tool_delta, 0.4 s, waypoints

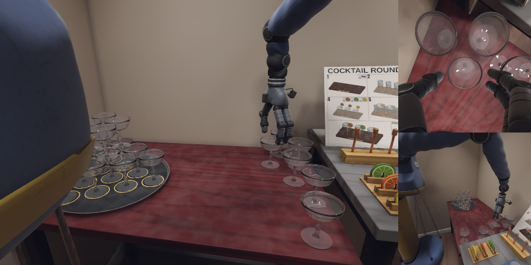R 269 310 836, 0 100 0, 26 0 -97, 95, tips 0 -58 177, 15 59 178, -15 60 178. Camera 446, -1 34 94, 100 3 0

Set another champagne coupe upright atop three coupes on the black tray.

R500500530500500500492t500501500i500492500m500494500
